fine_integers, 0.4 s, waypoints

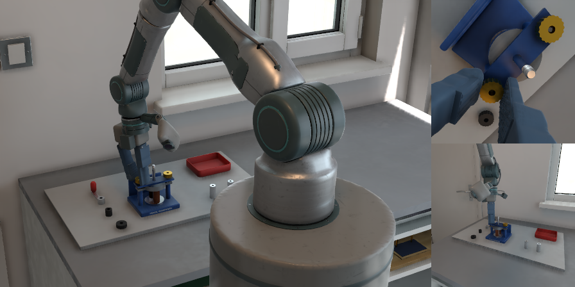R 600 75 107, -12 -6 -99, -89 -44 14, 22. Base. Camera -915 680 977, 80 -43 -43, -47 -88 1
59968,7473,10659,25688,-15908,-1058,2225,0,0,0

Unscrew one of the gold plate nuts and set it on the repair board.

60760,6919,10634,29926,-2339,-131,1259,19,7,2
